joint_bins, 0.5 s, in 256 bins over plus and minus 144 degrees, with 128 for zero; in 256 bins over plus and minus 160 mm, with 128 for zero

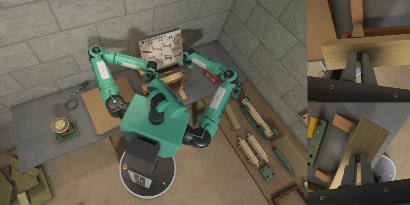R joints 104 11 -118 76 111 -70 -115, 664 -24 278, 0 0 -100, -13 -99 0, 8. L joints 93 48 -100 127 -93 83 111, 446 179 274, 0 0 -100, 53 -85 0, 9. Torso joints 720. Base. Camera -337 -91 1527, 45 13 -88, 37 -93 5

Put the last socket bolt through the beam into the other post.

131 126 122 128 134 132 181 0 129 128 127 128 128 127 74 0 129 128 128 128
